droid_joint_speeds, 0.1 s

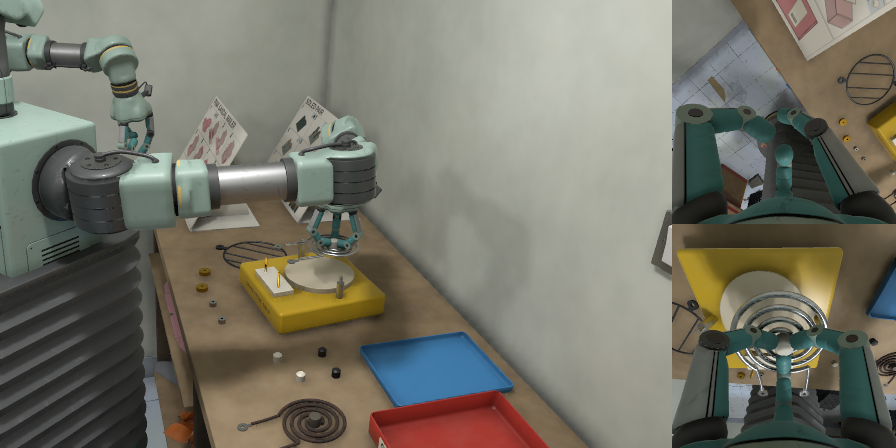R joints 97 49 -100 86 -117 102 -22, 546 -333 146, 0 0 -100, -89 -45 0, 15, tips 0 -16 132, 14 8 132, -13 7 132. L joints 105 44 -95 106 -123 102 -14, 536 216 239, 26 0 -97, 68 -71 18, 10, tips 0 -1 147, 16 -9 108, -17 -9 108. Torso joints 357. Base. Camera -585 -945 756, 81 44 -40, 50 -86 8

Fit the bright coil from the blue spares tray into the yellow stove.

[-0.20, -0.13, 0.03, -0.02, -0.05, -0.17, 0.19, 1.00, 0.000, 0.000, 0.000, 0.000, 0.000, 0.000, 0.000, 0.000, 0.000, 0.00, 0.00, 0.00, 0.01, 0.00, 0.00, 0.01, 0.93, 0.000, 0.000, 0.000, 0.000, 0.000, 0.000, 0.000, 0.000, 0.000, 0.000, 0.000, 0.000, 0.00]
